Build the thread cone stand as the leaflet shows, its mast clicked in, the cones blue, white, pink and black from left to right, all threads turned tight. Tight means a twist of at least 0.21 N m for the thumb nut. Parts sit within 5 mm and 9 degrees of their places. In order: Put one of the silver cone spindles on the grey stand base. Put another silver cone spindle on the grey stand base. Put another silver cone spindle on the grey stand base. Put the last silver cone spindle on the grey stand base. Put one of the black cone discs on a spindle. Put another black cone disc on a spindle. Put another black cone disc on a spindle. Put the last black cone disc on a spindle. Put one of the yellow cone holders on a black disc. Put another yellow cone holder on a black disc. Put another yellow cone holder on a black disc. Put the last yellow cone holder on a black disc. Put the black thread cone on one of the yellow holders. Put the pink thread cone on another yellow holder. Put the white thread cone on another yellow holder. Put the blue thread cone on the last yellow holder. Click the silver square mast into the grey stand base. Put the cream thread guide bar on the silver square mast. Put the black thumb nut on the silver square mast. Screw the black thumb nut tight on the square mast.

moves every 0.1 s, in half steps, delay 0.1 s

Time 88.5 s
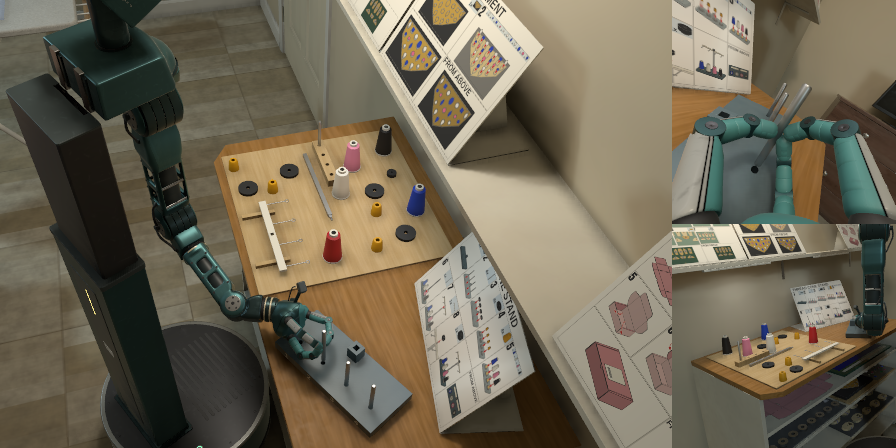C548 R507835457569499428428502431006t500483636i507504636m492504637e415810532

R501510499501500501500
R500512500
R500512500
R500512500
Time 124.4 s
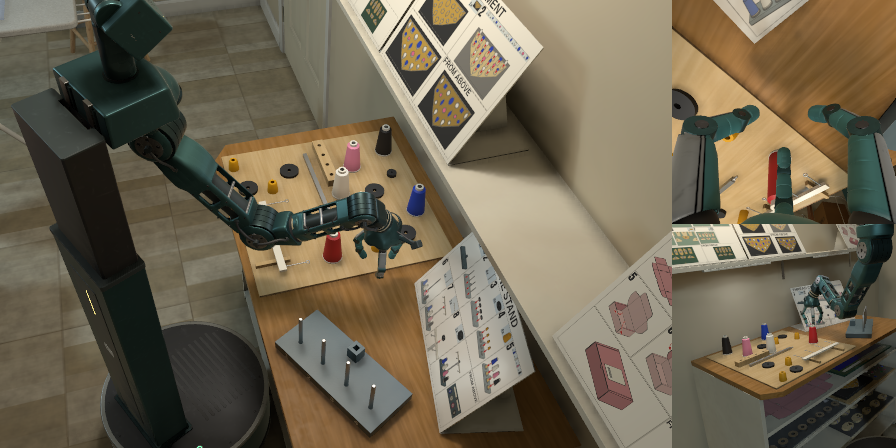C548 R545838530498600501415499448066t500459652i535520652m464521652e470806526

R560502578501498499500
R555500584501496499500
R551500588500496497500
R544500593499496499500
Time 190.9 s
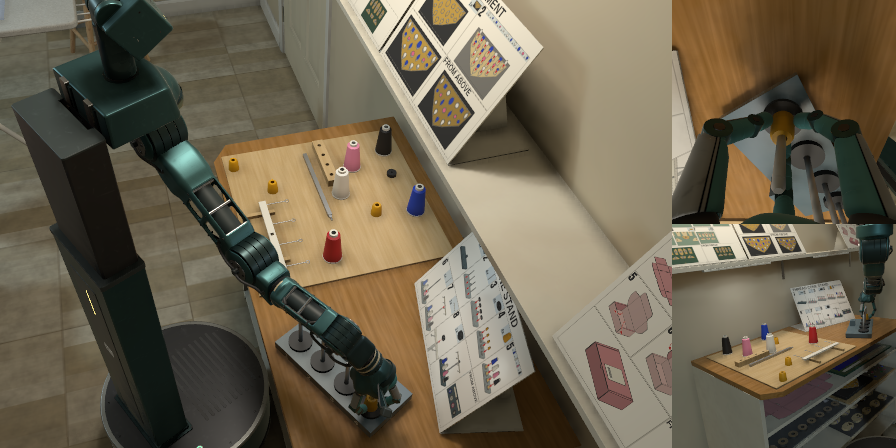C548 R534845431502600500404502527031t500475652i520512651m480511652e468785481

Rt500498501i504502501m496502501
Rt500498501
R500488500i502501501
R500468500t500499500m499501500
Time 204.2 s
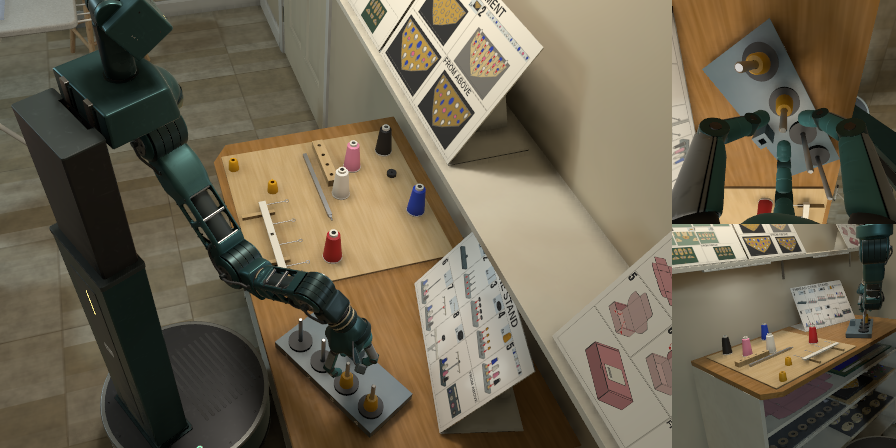C548 R521827446503600499403503526041t500471652i525514652m475514652e459801491

R482466538501494504500
R489486526
R496496510501498501500
hold
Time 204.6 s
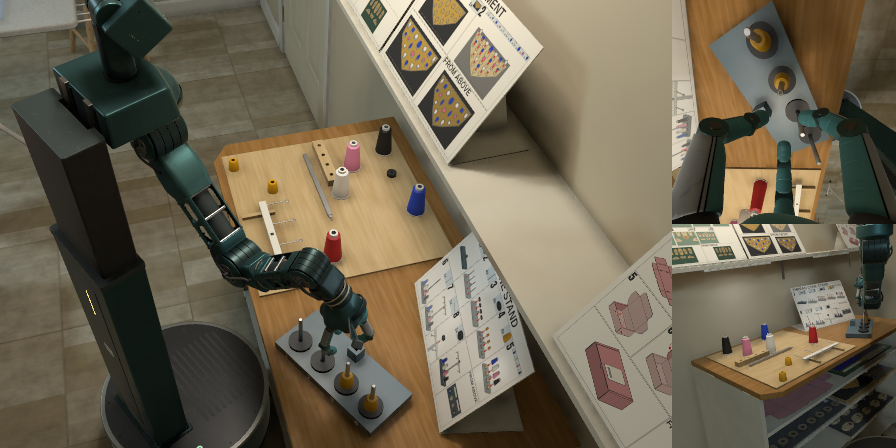C548 R517818453501600500403501522042t500471652i525514652m475515652e460801492

R499502499
hold
hold
B496500500
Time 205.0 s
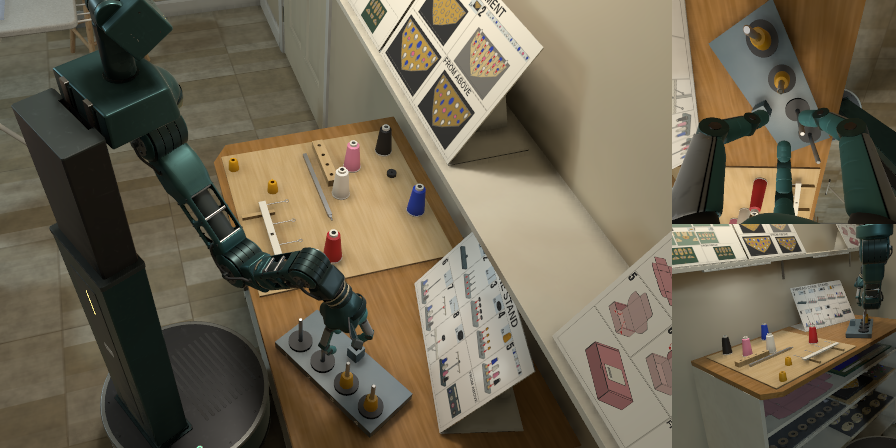C548 R517818453501600500402501522042t500471652i525514652m475515652e460801492

B485500500
B473500500
B471500501
B481500501
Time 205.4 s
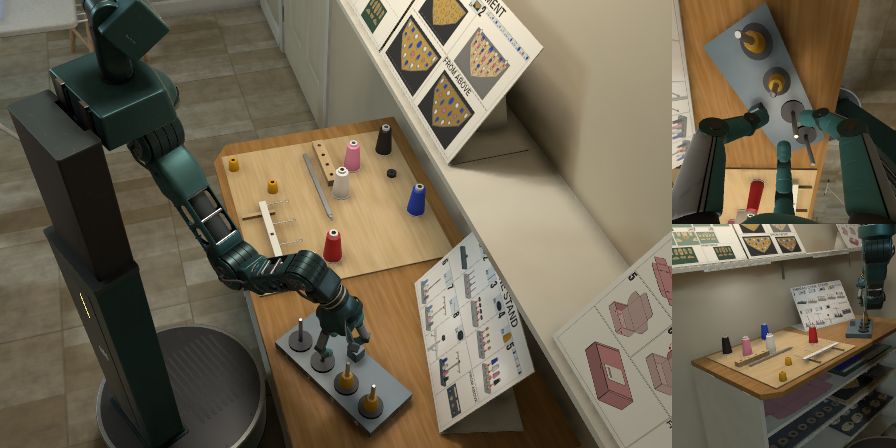C548 R512819449501600500402501522042t500471652i525514652m475515652e454801486

B493500503
B500500510
B501500519
B501500529
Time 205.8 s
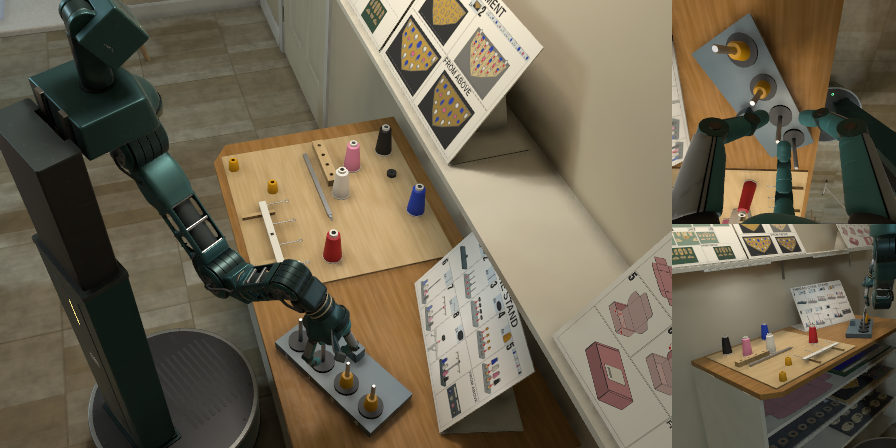C548 R510818447501600501402501521042t500471652i525514652m475515652e453801485

R494498497 B500500537
B500500546
B500500554
B500500561
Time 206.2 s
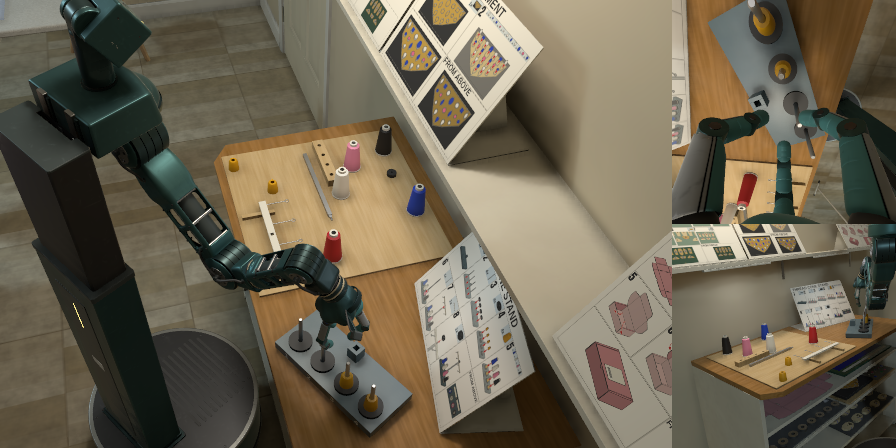C548 R516818460501600501401501511042t500471652i525514652m475515652e455801492

B500500567
B500500572
R497498500 B500500577
B500500580
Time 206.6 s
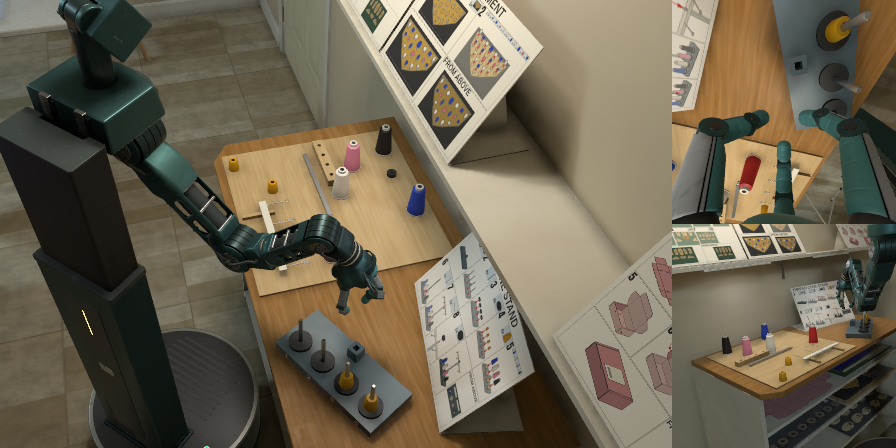C548 R525818488501600501401501489042t500471652i525514652m475515652e458801508

B500500584
B500500585
B500500586
B500500586
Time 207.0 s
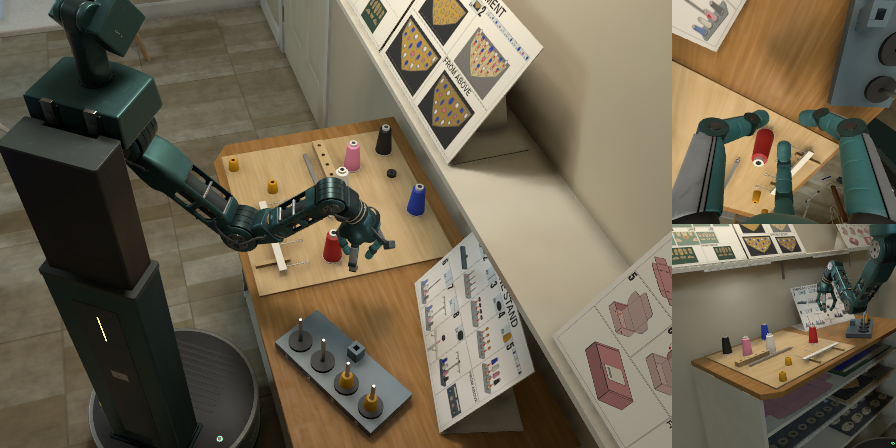C548 R527818517501600501405501469042t500471652i525514652m475515652e458801520

B500500585
B500500582
B500500579
B500500574
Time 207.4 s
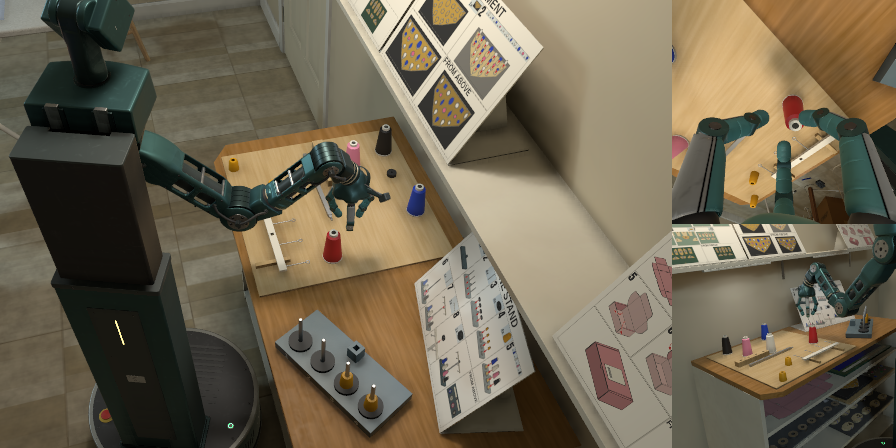C548 R521818549501600501416501446042t500471652i525514652m475515652e454801536

B500500569
B500500563
B500500556
R501500499 B500500548
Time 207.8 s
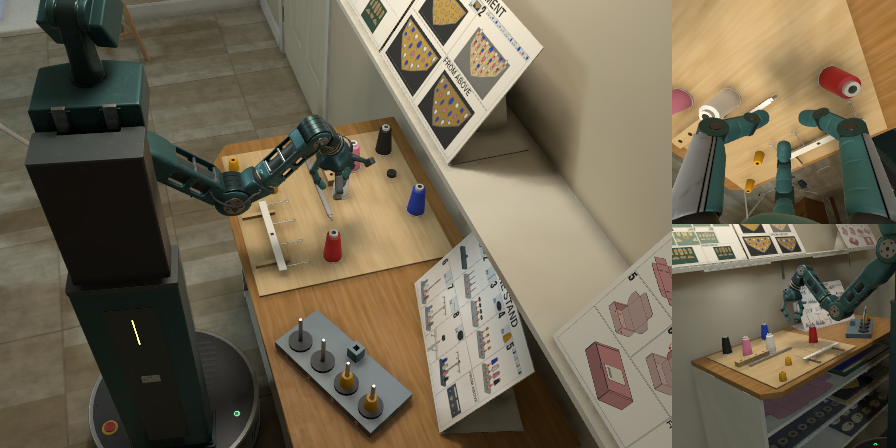C548 R510818577500600501430501429042t500471652i525514652m475515652e447801550

B500500540
B500500531
B500500522
R501500499 B500500512
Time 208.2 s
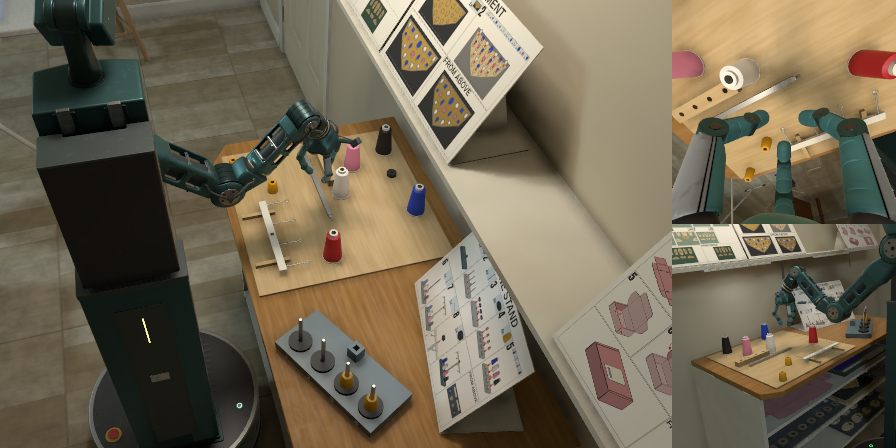C548 R503818588500600501437501422042t500471652i525514652m475515652e443801554

B502500504
B513500500
R500500500 B529500500
R497500506 B543500500
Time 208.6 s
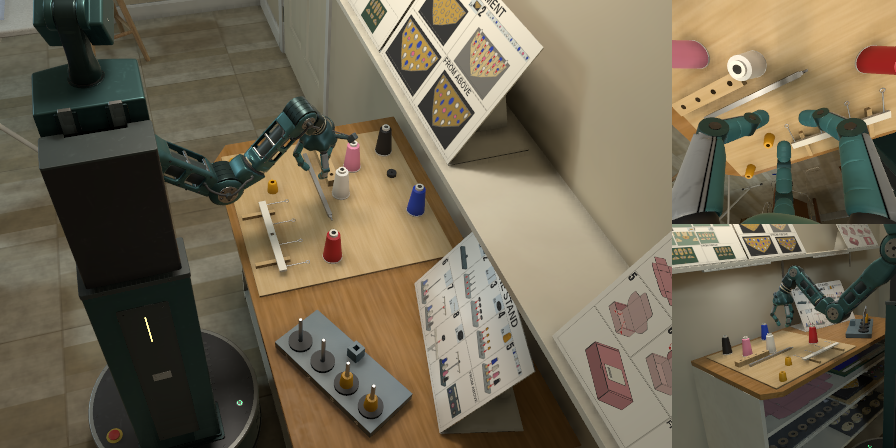C548 R501818591500600502439501421042t500471652i525514652m475515652e442801557

B552500500
B553500500
B547500500
B534500500
